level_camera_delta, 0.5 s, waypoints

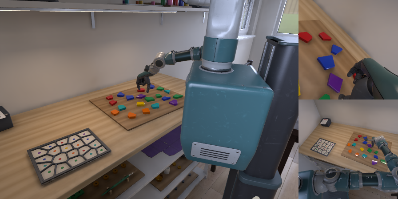R -25 445 1099, 0 100 1, -81 -1 58, 30, tips 15 16 125, 15 78 125, 6 44 74, -10 40 66, -21 39 60. Base. Camera 503, 1 42 91, 100 -2 0

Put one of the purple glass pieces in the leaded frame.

R486522488499500501495t500505500i500496500m500500499r500500500l501500500 B500500500
